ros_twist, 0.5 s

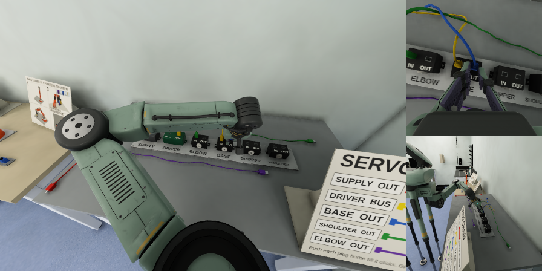R 662 -55 82, 51 3 -86, 14 -99 4, 15. Base. Camera 237 10 501, 71 9 -70, 12 -99 0

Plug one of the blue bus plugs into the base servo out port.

twist: {linear: {x: 0.000, y: 0.002, z: -0.006}, angular: {x: 0.00, y: 0.01, z: -0.15}}
gripper: {position: 0.006}
cmd_vel: {linear: {x: 0.000, y: 0.000}, angular: {z: 0.000}}
